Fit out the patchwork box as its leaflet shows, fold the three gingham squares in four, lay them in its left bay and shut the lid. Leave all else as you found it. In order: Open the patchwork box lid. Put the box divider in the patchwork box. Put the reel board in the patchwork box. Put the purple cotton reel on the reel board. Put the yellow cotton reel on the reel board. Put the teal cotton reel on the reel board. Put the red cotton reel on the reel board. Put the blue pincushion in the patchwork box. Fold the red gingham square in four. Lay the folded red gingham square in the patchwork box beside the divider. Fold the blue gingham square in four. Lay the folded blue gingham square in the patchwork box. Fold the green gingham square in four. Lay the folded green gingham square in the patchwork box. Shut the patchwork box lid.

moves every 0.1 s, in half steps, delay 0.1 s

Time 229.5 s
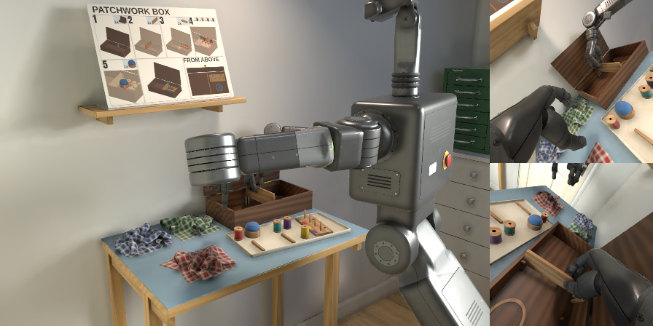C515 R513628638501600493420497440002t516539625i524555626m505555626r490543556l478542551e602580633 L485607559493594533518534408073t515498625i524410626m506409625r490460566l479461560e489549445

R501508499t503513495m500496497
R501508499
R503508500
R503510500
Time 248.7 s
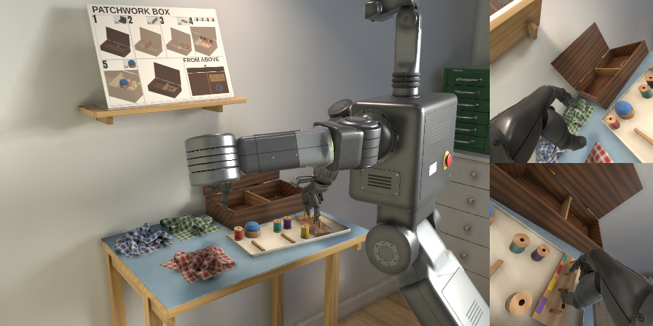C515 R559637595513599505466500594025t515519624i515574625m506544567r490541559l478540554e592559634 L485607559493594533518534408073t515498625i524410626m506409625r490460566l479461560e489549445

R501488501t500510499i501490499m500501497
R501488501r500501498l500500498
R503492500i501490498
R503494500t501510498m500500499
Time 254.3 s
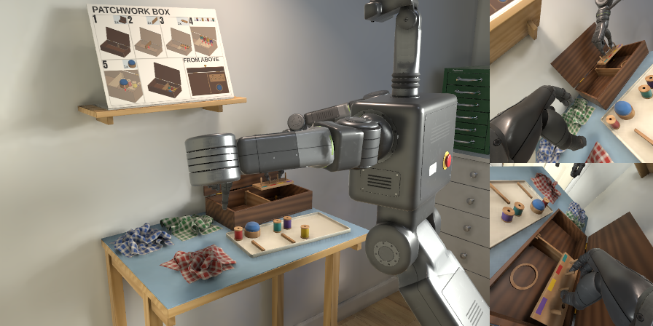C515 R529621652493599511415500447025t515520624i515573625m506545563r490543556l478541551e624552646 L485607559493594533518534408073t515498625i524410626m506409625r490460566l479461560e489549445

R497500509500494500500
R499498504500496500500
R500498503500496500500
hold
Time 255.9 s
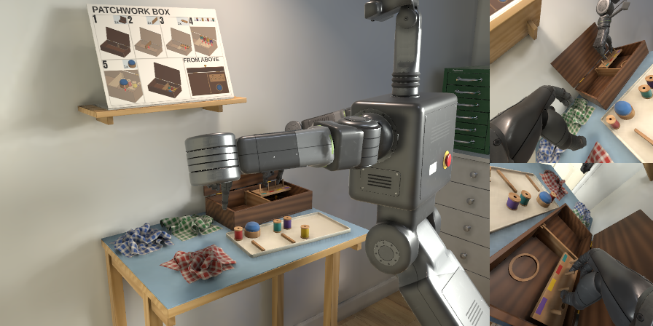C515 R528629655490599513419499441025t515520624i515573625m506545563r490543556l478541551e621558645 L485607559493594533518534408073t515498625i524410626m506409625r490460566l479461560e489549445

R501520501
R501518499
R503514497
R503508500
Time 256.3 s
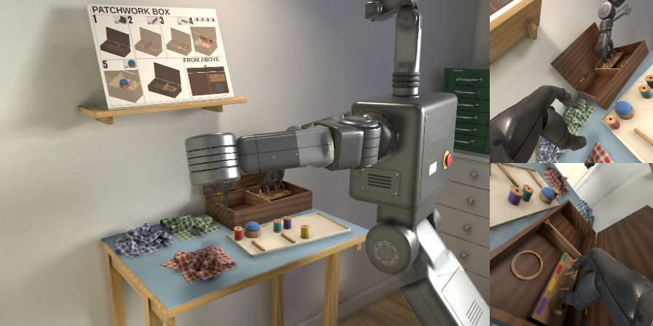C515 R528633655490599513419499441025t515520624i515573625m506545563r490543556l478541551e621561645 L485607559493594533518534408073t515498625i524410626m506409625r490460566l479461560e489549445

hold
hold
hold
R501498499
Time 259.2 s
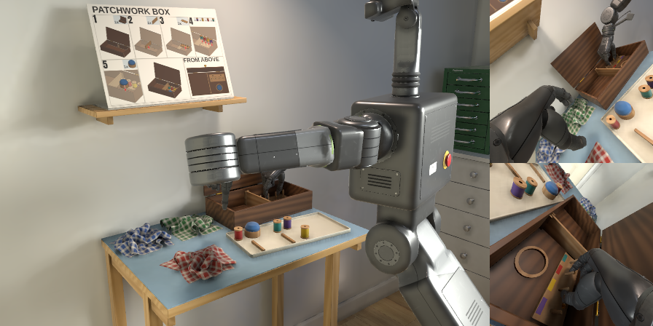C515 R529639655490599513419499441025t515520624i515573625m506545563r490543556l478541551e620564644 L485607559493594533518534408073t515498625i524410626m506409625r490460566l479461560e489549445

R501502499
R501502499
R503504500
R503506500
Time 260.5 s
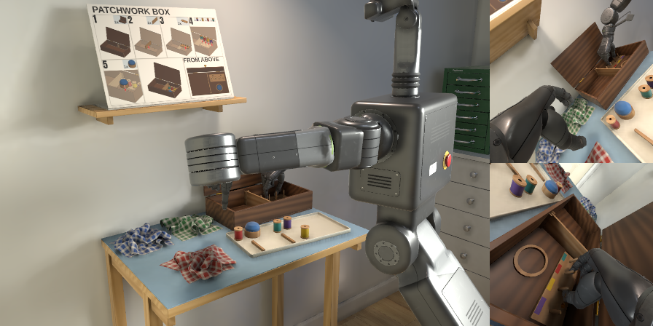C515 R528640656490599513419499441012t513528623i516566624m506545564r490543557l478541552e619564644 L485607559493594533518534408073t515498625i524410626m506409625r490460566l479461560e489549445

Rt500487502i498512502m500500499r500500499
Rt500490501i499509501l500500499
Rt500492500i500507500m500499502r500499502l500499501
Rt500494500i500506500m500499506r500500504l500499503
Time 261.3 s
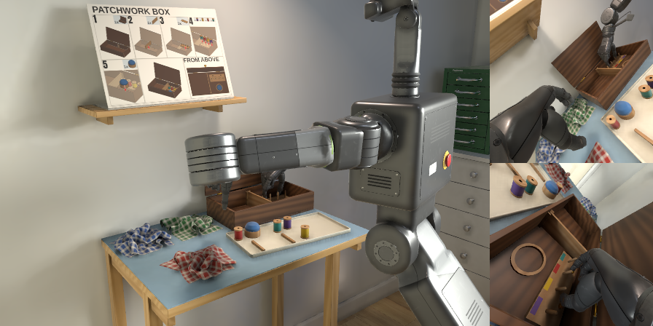C515 R528640656490599513419499441034t515513624i515580625m506544570r490541562l478539556e619564644 L485607559493594533518534408073t515498625i524410626m506409625r490460566l479461560e489549445

R501494499m500500503r500500502l500500502
R501488499r500500502
R503478497r500500501l500500502
R504470498
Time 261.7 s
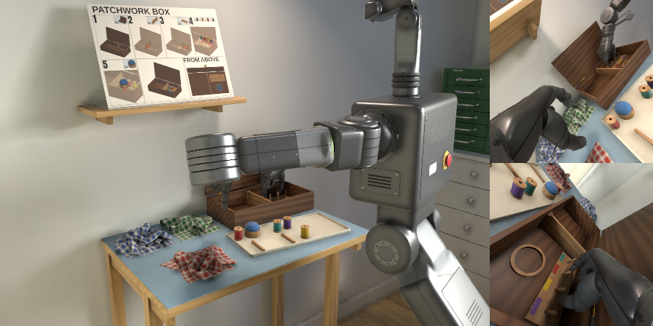C515 R528639655490599513419499441034t515513624i515580625m506544574r490541565l478539558e619563644 L485607559493594533518534408073t515498625i524410626m506409625r490460566l479461560e489549445

R504462498
R503456497
R503458497501506501500
R503466497502512504500
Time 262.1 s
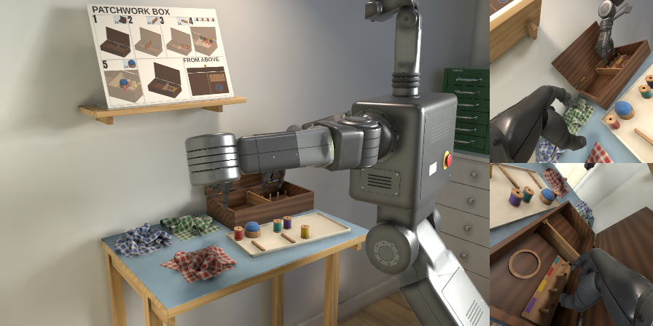C515 R529631655490599513419499441034t515513624i515580625m506544574r490541566l478539559e622560645 L485607559493594533518534408073t515498625i524410626m506409625r490460566l479461560e489549445

R504476496502522507500e528472505
R504482493502530510500e528466505
R505484494502534510500
R504486493502534510500
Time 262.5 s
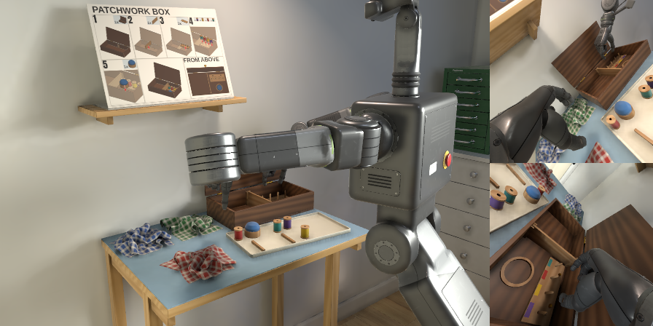C515 R529626654487598517410495457034t515513624i515580625m506544574r490541566l478539559e627554646 L485607559493594533518534408073t515498625i524410626m506409625r490460566l479461560e489549445

R501486493503532511500
R501486493503530511500
R503488491502528510500e504468498
R502490489500528508500e513502501
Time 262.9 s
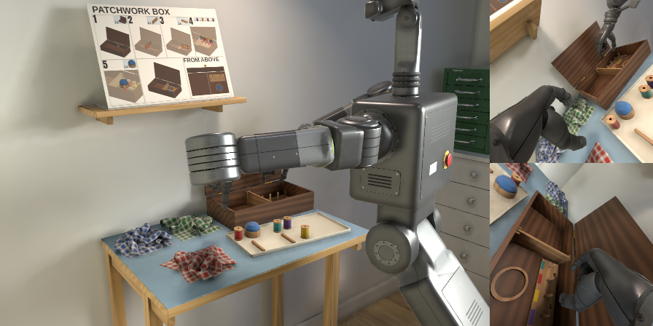C515 R529624653484596522403489478034t515513624i515580625m506544574r490541566l478539559e629545646 L485607559493594533518534408073t515498625i524410626m506409625r490460566l479461560e489549445

R503492491500528508500e520528502
R501490493502530510500
R500486494503534511500
R501492493503536511500
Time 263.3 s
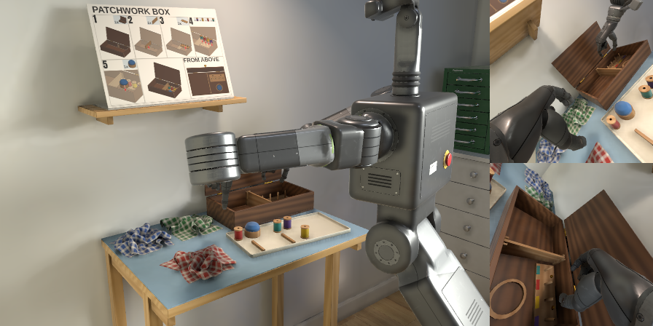C515 R529622652483595526402483498034t515513624i515580625m506544574r490541566l478539559e633548647 L485607559493594533518534408073t515498625i524410626m506409625r490460566l479461560e489549445

R500490492503536511500
R498490490503534511500
R498492487503534511500
R498494487503534511500
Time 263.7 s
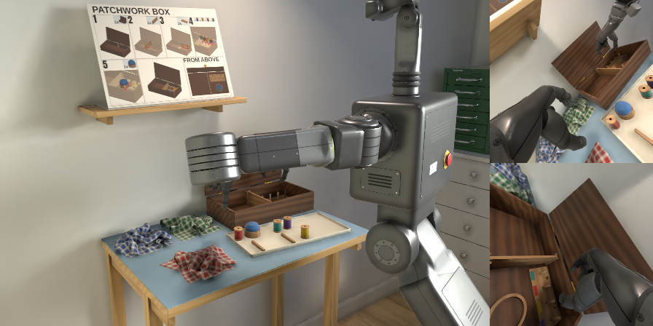C515 R529621650483593531405476520034t515513624i515580625m506544574r490541566l478539559e635558646 L485607559493594533518534408073t515498625i524410626m506409625r490460566l479461560e489549445

R498494487503534511500
R497494489503534511500e470520497
R497494489503534511500e463516496
R497496486502534510500
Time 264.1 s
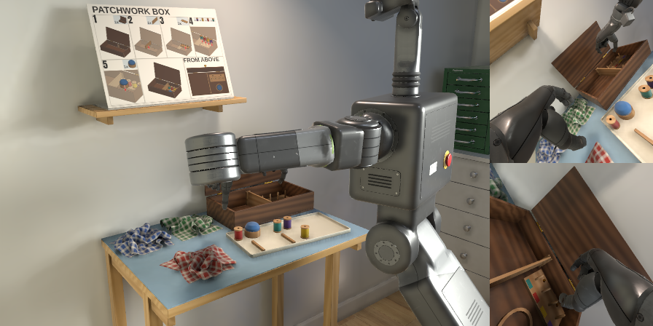C515 R528620648484591538417467545034t515513624i515580625m506544574r490541566l478539559e630563645 L485607559493594533518534408073t515498625i524410626m506409625r490460566l479461560e489549445

R497496486502532510500
R498498487503528508500
R498498490503526508500
R500498492503522506500
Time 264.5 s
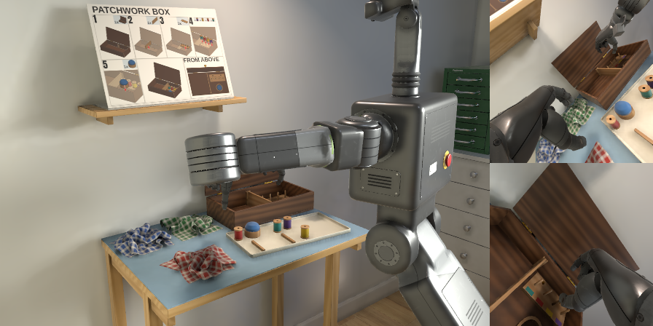C515 R528619646487589543432461561034t515513624i515580625m506544574r490541566l478539559e622568644 L485607559493594533518534408073t515498625i524410626m506409625r490460566l479461560e489549445

R500498494502516504500
R500498494500510503500
R501498499500506503500
R501498499
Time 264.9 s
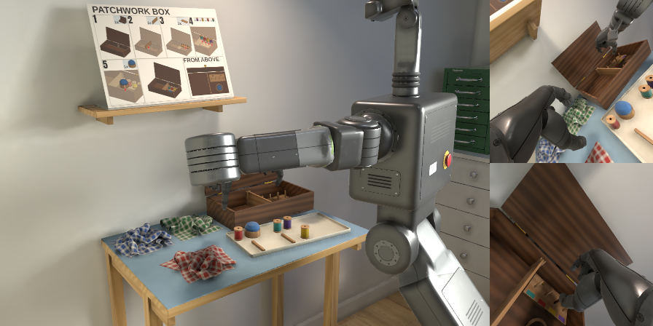C515 R527619644488589544440458568034t515513624i515580625m506544574r490541566l478539559e618571642 L485607559493594533518534408073t515498625i524410626m506409625r490460566l479461560e489549445

hold
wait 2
Rt506503501i500505500m500500502
Rt531518499i502522497m499501518r500497507l500500502
Rt551541486i505540489m497533547r498509535l499501519
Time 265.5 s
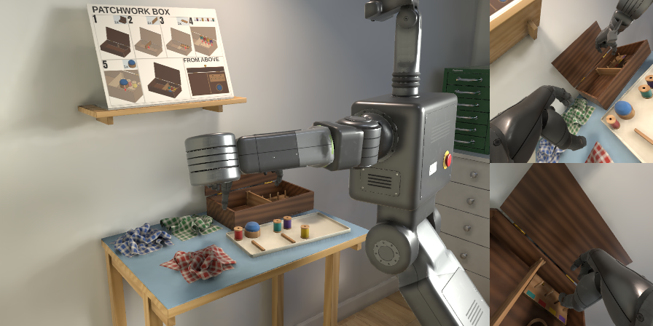C515 R527619644488589545440458568034t516513624i515581625m506544574r490541566l478539559e617571642 L485607559493594533518534408073t515498625i524410626m506409625r490460566l479461560e489549445

Rt548561467i508548479m497586541r494553553l491527542
Rt518569455i508535481m499604508r493597529l483570533
Rt489555461i508523482m501577480r494594496l483578508
Rt485528480i504509492m501524487r499547485l489553487
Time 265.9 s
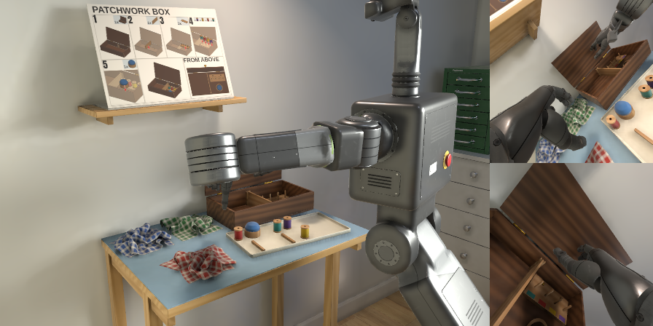C515 R527619644488589545440458568036t573584587i523634605m503634618r484611619l466585605e617571642 L485607559493594533518534408073t515498625i524410626m506409625r490460566l479461560e489549445

Rt492508496i500499502m501505497r500511492l498518489
Rt498492507i493473521m500485508r501490507l499504496
Rt492478513i490442528m500432507r502452515l502478512
Rt479465510i492426520m501409479r505413492l511437507
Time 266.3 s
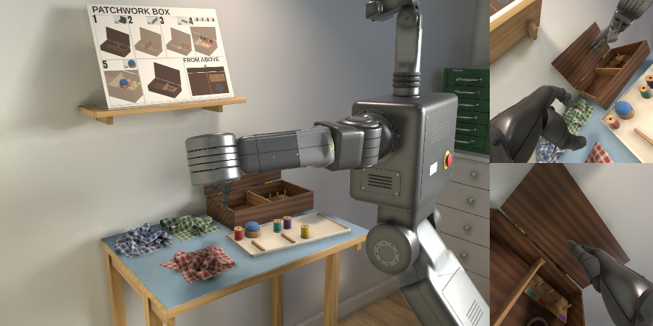C515 R527619644488589545440457568018t561596581i521625614m504632618r484631609l461618590e617571642 L485607559493594534518534408073t515498625i524410626m506409625r490460566l479461560e489549445

Rt466458499i499435505m502425455r506418456l516424479
Rt466458496m502468459r505453450l513446460
Rt467456494i501481496r502489470l508481466
Rt470458491i499491498m500498493
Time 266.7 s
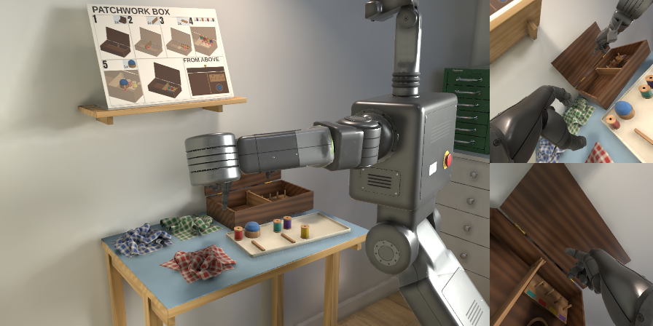C515 R527619644488589545440458568000t552587590i516559627m506544581r490540573l477538570e617571642 L485607559493594533518534408073t515498625i524410626m506409625r490460566l479461560e489549445

Rt474460491m500499495r500500495l501500495
R501500501t475460491i499493498m500500496l500501496
R499504504500502500500t474458489i498493498m500500498
R497508509501502501500t486458485
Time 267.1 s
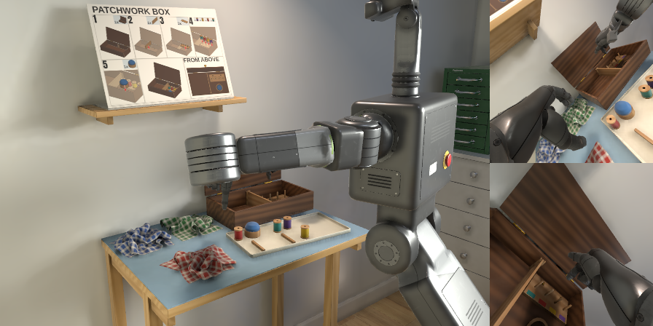C515 R527619645488589545440458568000t537590593i516553626m506543575r490540567l478539561e617571642 L485607559493594533518534408073t515498625i524410626m506409625r490460566l479461560e489549445

R496512513503504503500t490467495i498497499
R495516517502504504500t495490498e494506497
R493518516500504503500i498499499e491504497
R493516516500504503500t499498498i498498499
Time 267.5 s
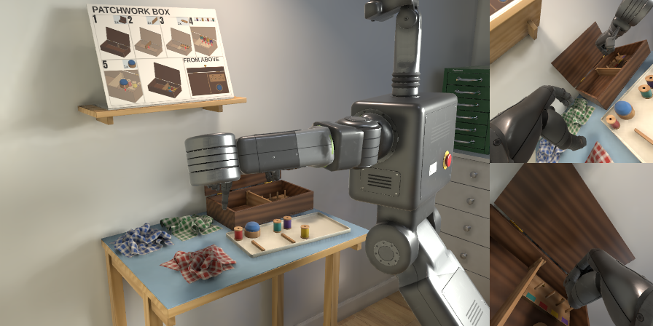C515 R526623648488588546443456569000t527547581i517550625m506543575r490540566l478539560e616572641 L485607559493594533518534408073t515498625i524410626m506409625r490460566l479461560e489549445

R493516516502504504500t498497499
R493516516502504504500i499498499
R493514516502504504500t498499500
R495512514t497500500
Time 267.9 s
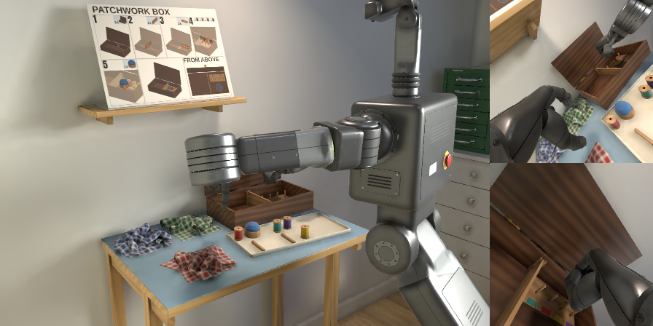C515 R523626651487587547446454571000t525544580i517548624m506543575r490540566l478539560e614574640 L485607559493594533518534408073t515498625i524410626m506409625r490460566l479461560e489549445

R496510510501502501500i499500500
R499504504
hold
R503498500t499500500i500500501
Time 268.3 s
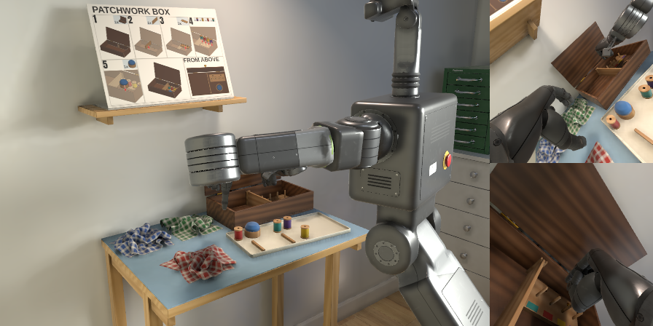C515 R522628653487587548447453571000t522544580i517548624m506543575r490540566l478539560e613576639 L485607559493594533518534408073t515498625i524410626m506409625r490460566l479461560e489549445

hold
hold
R501500501
R501504501
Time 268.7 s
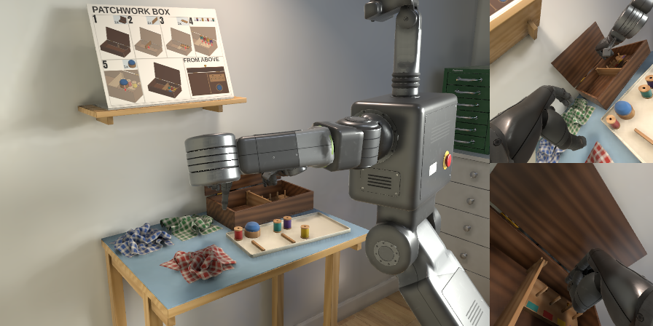C515 R522629653487587548447453571000t521544580i517547624m506543575r490540566l478539560e613576639 L485607559493594533518534408073t515498625i524410626m506409625r490460566l479461560e489549445

R500510503497500500500
R502516504496500499500
R500522506494500497500i500501500
R500524503496500496500
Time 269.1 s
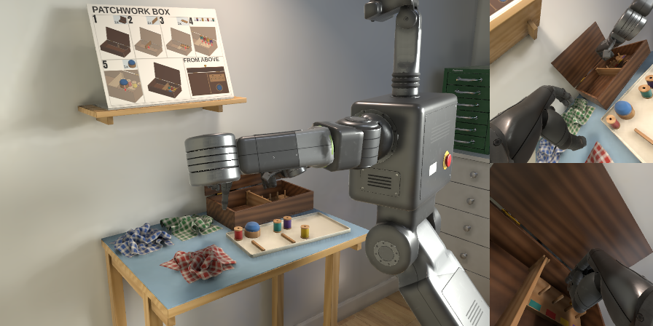C515 R522632654488588546447455572000t521544580i517547624m506543575r490540566l478539560e613577639 L485607559493594533518534408073t515498625i524410626m506409625r490460566l479461560e489549445

R500522503496500496500
R501522501494500497500e494502497
R501522501i500502501e494502497
R503522500
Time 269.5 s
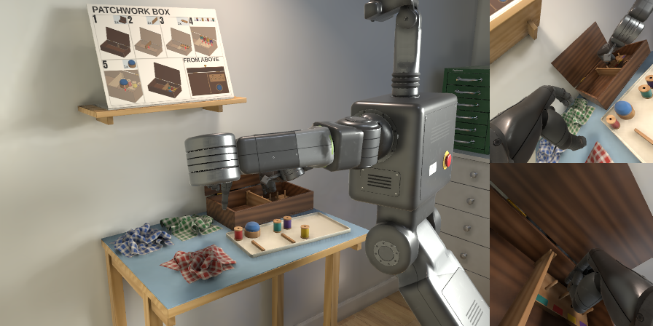C515 R522637654490590543446459574000t521544580i518546624m506543575r490540566l478539560e612578638 L485607559493594533518534408073t515498625i524410626m506409625r490460566l479461560e489549445

R503520500
R501512499i499501500
R501506499
hold
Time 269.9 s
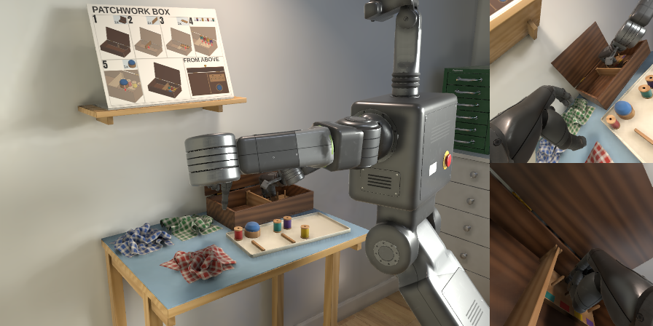C515 R522641654490590542446459574000t521544580i517547624m506543575r490540566l478539560e612580637 L485607559493594533518534408073t515498625i524410626m506409625r490460566l479461560e489549445

hold
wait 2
R503502500
R503504500
R503504500
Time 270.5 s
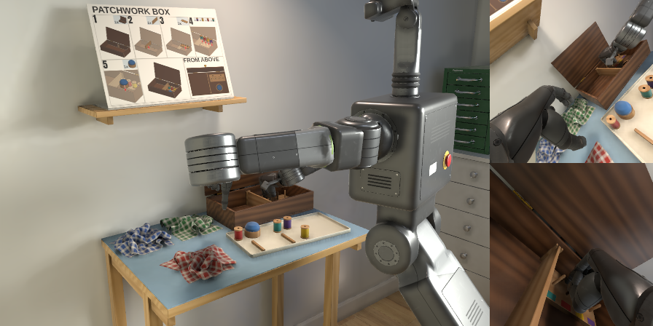C515 R522642654490590542446459574000t521544580i518546624m506543575r490540566l478539560e612580637 L485607559493594533518534408073t515498625i524410626m506409625r490460566l479461560e489549445

R503502500
R501502499
hold
hold
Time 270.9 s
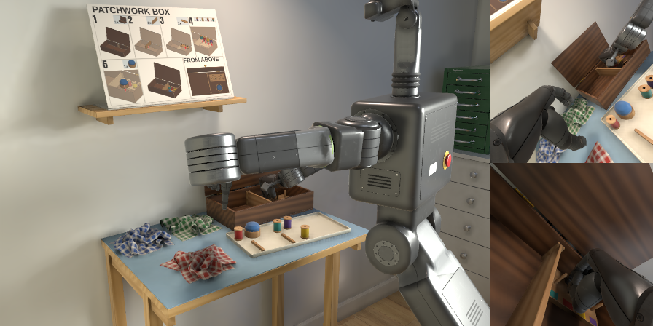C515 R522643654490590542446459574000t521544580i518546624m506543575r490540566l478539560e611581637 L485607559493594533518534408073t515498625i524410626m506409625r490460566l479461560e489549445

R503498500
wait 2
R501500501i500503501
R501502501
R503504500
R501506499i499504501
R501508499
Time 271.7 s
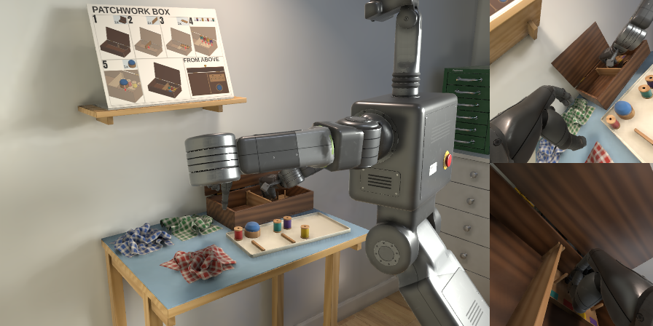C515 R522643654490590543446459574000t521544580i518546624m506543575r490540566l478539560e611581637 L485607559493594534518534408073t515498625i524410626m506409625r490460566l479461560e489549445

R503510500i499504501
Ri499505501
Ri499504501 L501498501
hold
Ri499504501
R501510501
hold
R501512501i499505501
R501516501
